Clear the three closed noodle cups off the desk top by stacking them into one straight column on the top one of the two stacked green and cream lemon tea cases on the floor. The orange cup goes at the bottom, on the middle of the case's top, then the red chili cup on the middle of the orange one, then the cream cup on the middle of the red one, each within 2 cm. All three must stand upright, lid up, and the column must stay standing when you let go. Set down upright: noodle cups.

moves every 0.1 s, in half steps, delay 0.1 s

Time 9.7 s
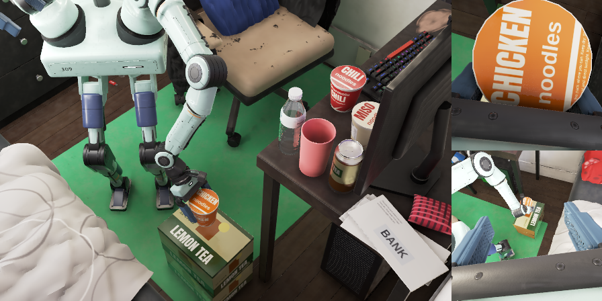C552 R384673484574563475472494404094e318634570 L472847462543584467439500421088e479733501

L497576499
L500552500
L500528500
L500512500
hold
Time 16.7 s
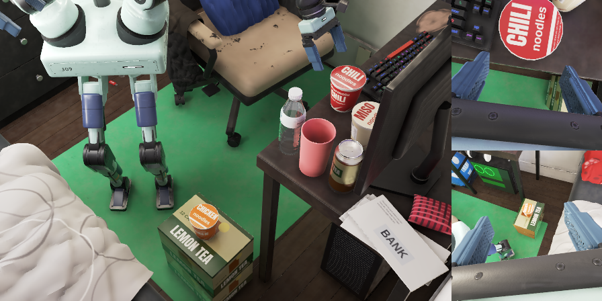C552 R384673484574562475472494404094e317634570 L565730509539585463431500428093e481640548

hold
hold
L505512493
L514528487
L522546481
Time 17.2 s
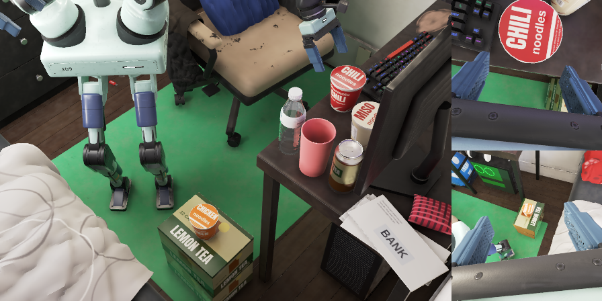C552 R384673484574562475472494404094e318634570 L565731508539584462431500428093e482640548

L529558477
L530560475
L529562473
L527560474
L527558474
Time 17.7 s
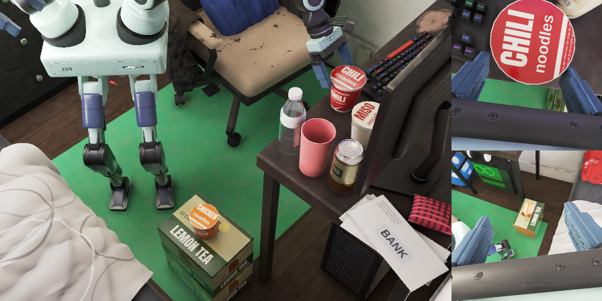C552 R384673484574562475472494404094e318634570 L571743504539584462431500428093e489648542

L523548478
L518536482
L511522490
hold
hold
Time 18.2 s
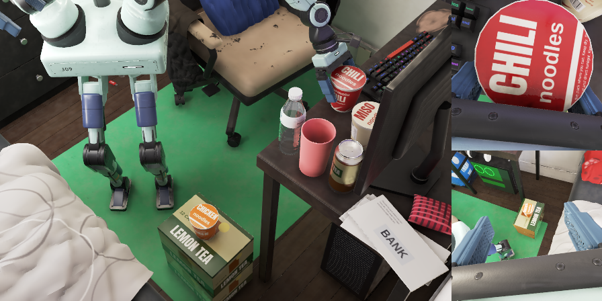C552 R384673484574562475472494404094e318634570 L575751500539584462431500428093e495655538

L499500498500502500497
hold
L500500500500500500497
L500500500500500500500
hold
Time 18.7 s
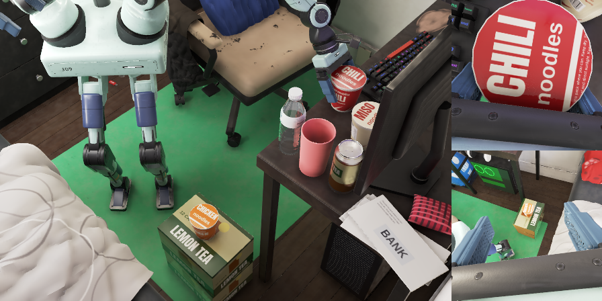C552 R384673484574562475472494404094e318634570 L575751500539584462431500428089e496656538

hold
L497482504500500500497
L494466505
L491452509
L491454509
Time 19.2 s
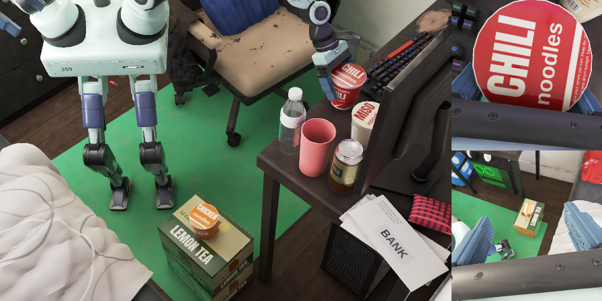C552 R384673484574563475472494404094e318634570 L574748500539584462431500428088e494655539

L495468507
hold
hold
hold
L486498513500502500500
L469496528500504500500
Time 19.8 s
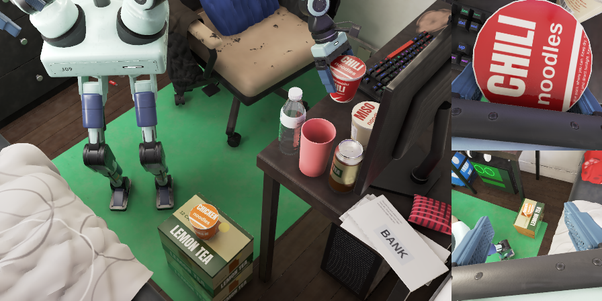C552 R384673484574562475472494404094e318634570 L574743501539584462431500428088e492651540

L440496551500508500500
L417498562500512500500
L393508563500518500500
L379522549500522500500
L372538524500530500500
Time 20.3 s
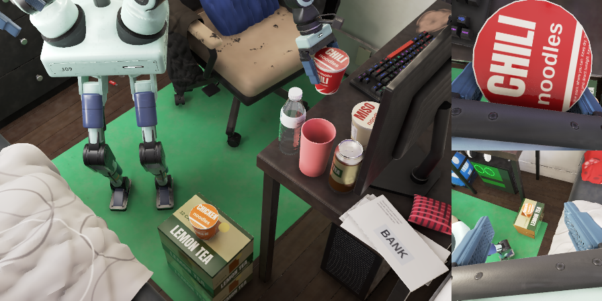C552 R384673484574562475472494404094e318634570 L561743510537584460426500432088e486644547

L372554497500538500500
L377566470500542500500
L385574451500542500500
L392578437501540502500
L397580429500538500500
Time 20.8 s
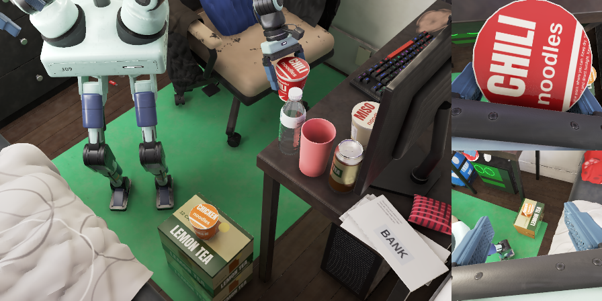C552 R384673484574562475472494404094e318634570 L536754510526584452412500452088e483641549

L400582426500538500500
L402582425500538500500
L402580425500538500500
L400580426500538500500
L400580426500536500500
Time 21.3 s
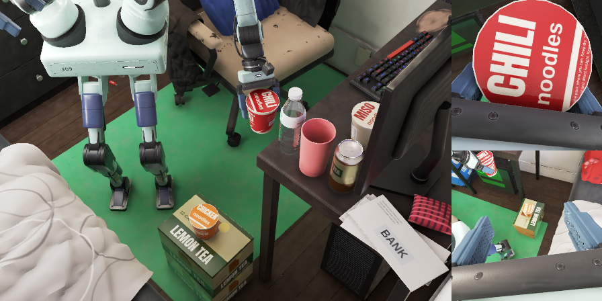C552 R384673484574563475472494404094e318634570 L516771495512584447403500477088e490650539

L403580427500536500500
L403580427500536500500
L403580427500538500500
L402582430500538500500
L405586432500538500500
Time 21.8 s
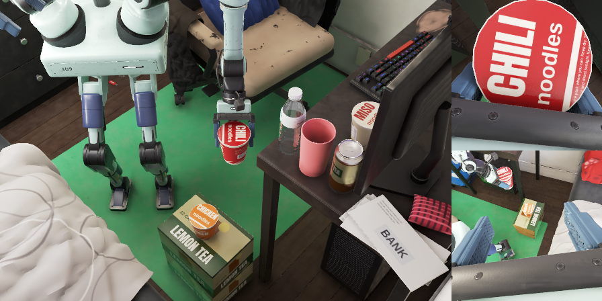C552 R384673484574563475472494404094e318634570 L495787479498584446400500503088e493664523

L412594436500538500500
L419602441500536500500
L432606451500530500500
L446608462500520500500
L462608472
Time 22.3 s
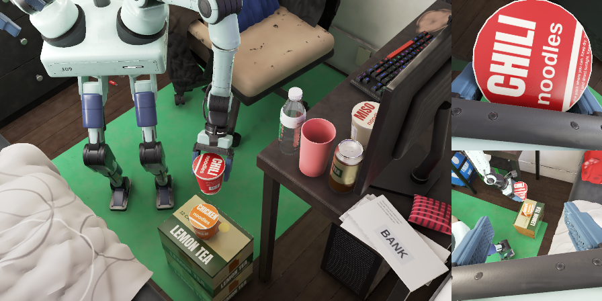C552 R384673484574563475472494404094e318634570 L478807466484584448404500529088e490683508

L473610480e487610468
L482608486497502499500
L489604492
L495586498
L498564501500500500500
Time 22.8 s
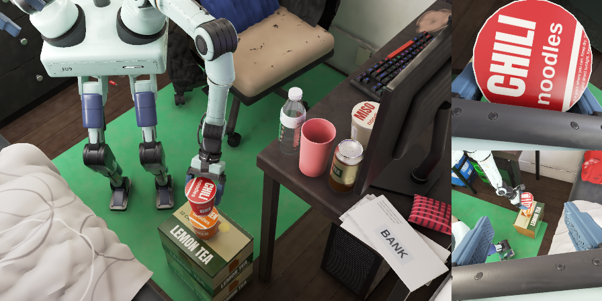C552 R384673484574563475472494404094e318634570 L472829461481584449406500534088e487706501

L500536500
hold
L500504500
hold
hold
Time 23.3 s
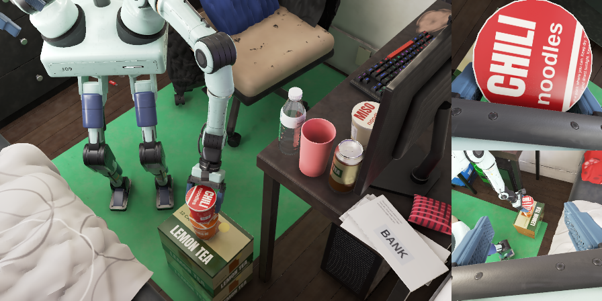C552 R384673484574562475472494404094e317634570 L471838461481584449406500534088e486714501

L500502500
L500506500
L500508500
L500510500
L500512500
L500512500
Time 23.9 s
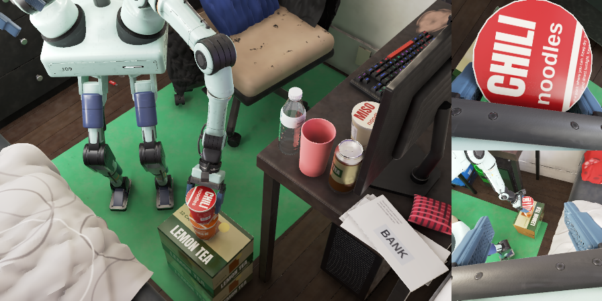C552 R384673484574562475472494404094e318634570 L471839461481584449406500534088e486716501

L500500500
hold
L500496500
hold
hold
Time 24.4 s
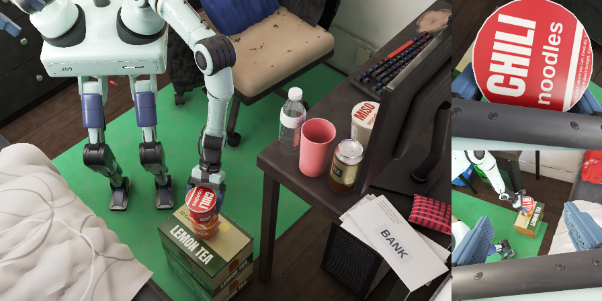C552 R384673484574563475472494404094e318634570 L471839461481584449406500534088e486716501

hold
L500500500500500500506
hold
hold
L501500502
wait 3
L504484509
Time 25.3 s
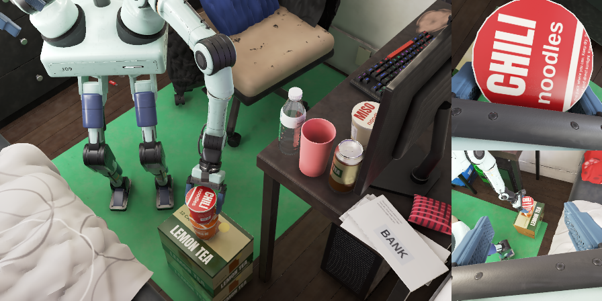C552 R384673484574562475472494404094e318634570 L471839462481584449406500534094e486716501

L508466521
L516438537
L517420549
L525404557
L530398559500498500500
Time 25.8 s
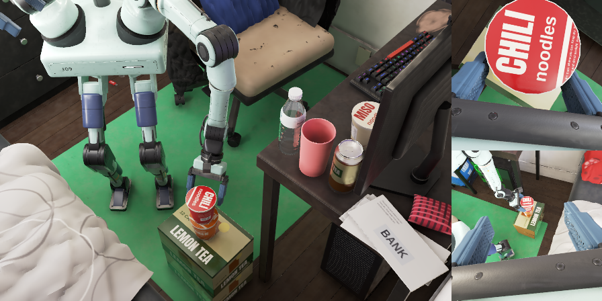C552 R384673484574562475472494404094e318634570 L473831466481584449406500534094e488707502

L543394557500492500500
L556394551500486500500
L570394549500480500500
L579394544500476500500
L583394542498474501500
